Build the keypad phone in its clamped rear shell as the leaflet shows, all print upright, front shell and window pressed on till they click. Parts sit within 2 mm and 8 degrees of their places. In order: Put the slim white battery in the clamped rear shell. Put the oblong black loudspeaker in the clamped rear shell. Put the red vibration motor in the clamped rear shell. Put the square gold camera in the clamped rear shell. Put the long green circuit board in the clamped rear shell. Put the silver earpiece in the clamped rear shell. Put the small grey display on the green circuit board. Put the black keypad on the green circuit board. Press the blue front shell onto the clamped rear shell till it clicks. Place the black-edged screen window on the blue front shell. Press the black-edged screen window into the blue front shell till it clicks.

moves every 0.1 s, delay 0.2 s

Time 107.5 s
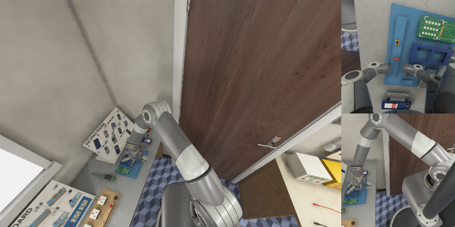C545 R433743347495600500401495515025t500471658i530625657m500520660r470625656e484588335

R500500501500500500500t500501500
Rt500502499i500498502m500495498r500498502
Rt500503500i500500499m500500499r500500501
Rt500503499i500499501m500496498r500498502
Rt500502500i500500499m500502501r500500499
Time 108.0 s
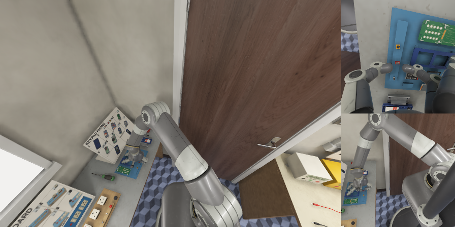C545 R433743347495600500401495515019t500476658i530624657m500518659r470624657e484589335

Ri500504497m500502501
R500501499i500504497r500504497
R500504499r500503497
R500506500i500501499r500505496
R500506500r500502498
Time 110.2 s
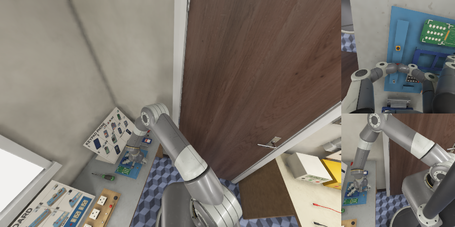C545 R433746346495600500401495515000t500487659i530622659m500508660r470624657e483591335

Rt500501499i500500499m500497499r500496504
Ri500500499r500495504
Ri500501499r500496503
Ri500502498
R500498500r500499501
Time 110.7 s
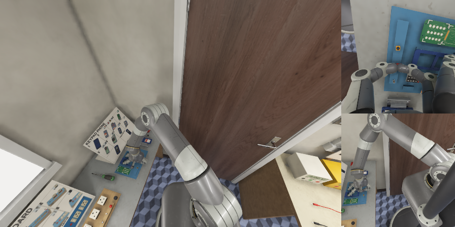C545 R433746346495600500401495515000t500487658i530617663m500507660r470619661e483591335

R500496500
R500494500
R500493500
R500493501
R501495500
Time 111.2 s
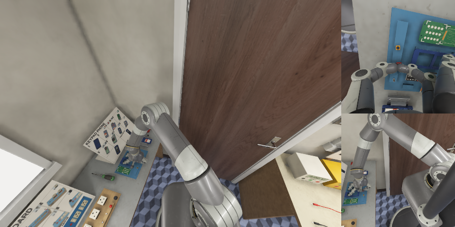C545 R433744346495600500401495515000t500487658i530616664m500507661r470618662e484589335

R501497500
R500499500
hold
hold
Rt500500499i500503497m500499499
Rt500496499m500505499r500503498
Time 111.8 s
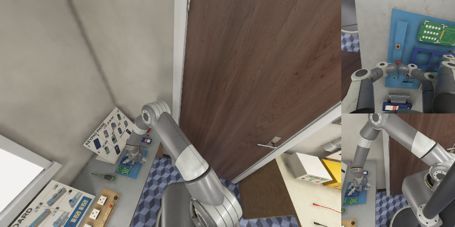C545 R433742346495600500401495515000t500487658i530615665m500507660r470618662e485588335

Rt500492500m500510500r500505495
Rt500491500i500505496m500512500r500506495
Ri500506495
Rr500505496
Ri500506495r500502498
hold
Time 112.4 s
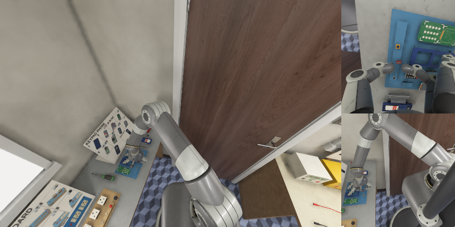C545 R433742346495600500401495515018t500478658i530615665m500519660r470624658e485588335

Ri500505496r500501499
Ri500505496
Ri500505496r500503497
Ri500505495
hold
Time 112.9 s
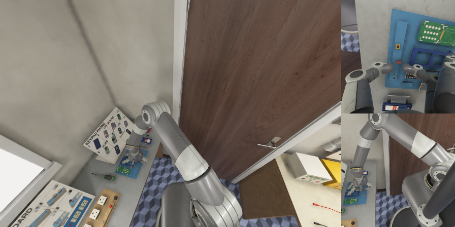C545 R433742346495600500401495515019t500477658i530621660m500520660r470623659e485588335

R499502500i500504496
R498505500
R498506500i500505496
R498506501i500505496
R499505501
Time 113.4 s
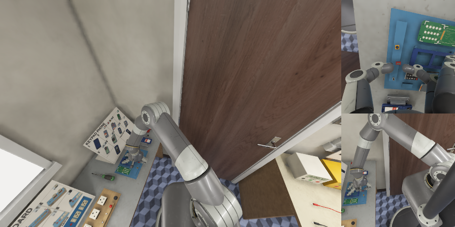C545 R432744346495600500401495515019t500477658i530623659m500520660r470622659e484590335

R500504500i500501499
R500503500i500501499
hold
hold
hold
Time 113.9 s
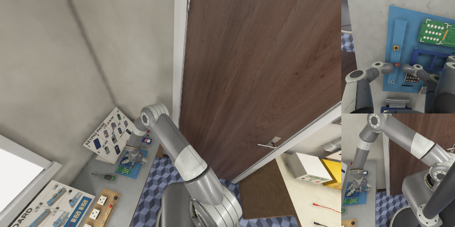C545 R432746347495600500401495515019t500477658i530623658m500520660r470622659e483591335

Rt500505500m500495500r500503497
hold
Rt500505500m500495500
Rt500504500m500495500r500503497
Rt500504500m500495500
Rm500495500
Rt500499499i500501499m500499499
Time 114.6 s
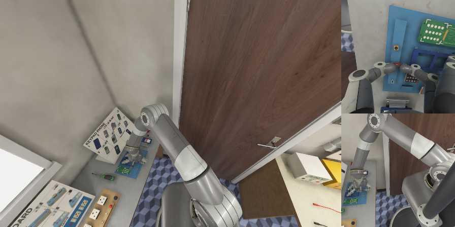C545 R432746347495600500401495515007t500483658i530623658m500513660r470621660e483591335

Rt500500498i500500499m500498498r500502498
Ri500499501r500501499
Rt500502499i500499501m500498499
Rr500501499
hold
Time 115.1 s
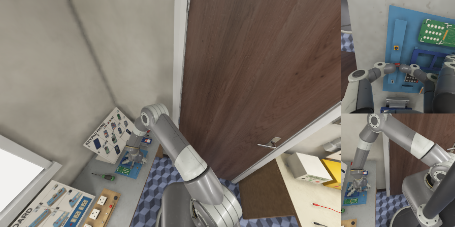C545 R432746347495600500401495515007t500482658i530621661m500512660r470619662e483591335

hold
R500499500
R500497499
R500495499
R500493500
R500493500
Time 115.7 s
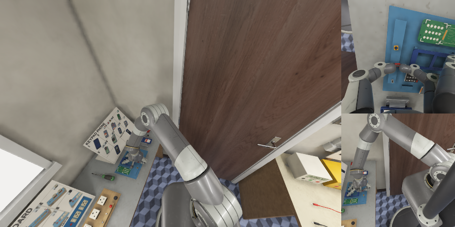C545 R432745347495600500401495515007t500483658i530621660m500513660r470618663e483590335

R500494500
R500496500
hold
hold
hold
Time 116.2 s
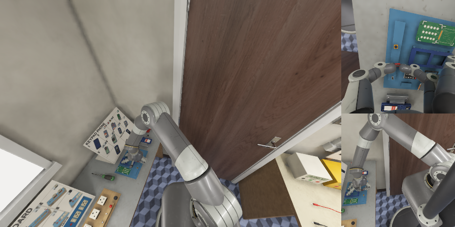C545 R432742347495600500401495515007t500483658i530621660m500513660r470618663e484588335

R501495509
R501491521500501500500
R501491535500502500500
R501494545500503499500
R500496550500504499500
R501498552500503499500
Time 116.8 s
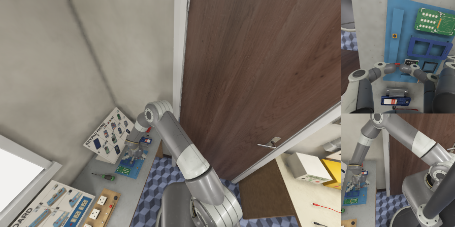C545 R432739358496600501402496517007t500483658i530621660m500513660r470618663e490591340

R502500552500503499500
R501501552500503500500
R500502551500503500500
R501503548500503499500
R501505538501502500500
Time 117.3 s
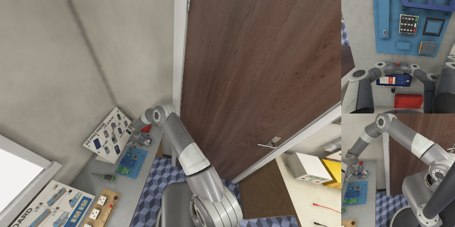C545 R433739387498600500403498523007t500483658i530621660m500513660r470618663e495605347

R501505526
R501503513501500500500
hold
hold
hold
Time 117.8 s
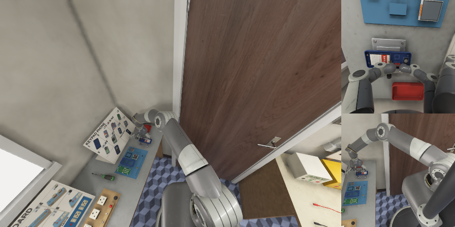C545 R433741402498600500403498526007t500483658i530621660m500513660r470618663e494615348

hold
hold
R500502500
R501504501
R502505501
